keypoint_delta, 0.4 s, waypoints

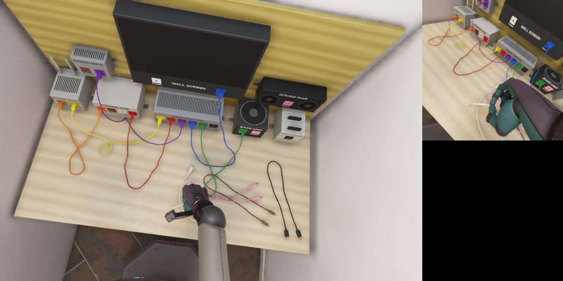R 16 984 98, -18 96 -21, -12 19 97, 0, tips 18 38 107, 20 51 108, 7 45 62, -10 43 56, -22 42 51. Base. Camera 1158, 10 94 32, 99 -11 0

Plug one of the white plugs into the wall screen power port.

R571573473506509529500503529t502516490i503485489r500500500l500500500 B500500500
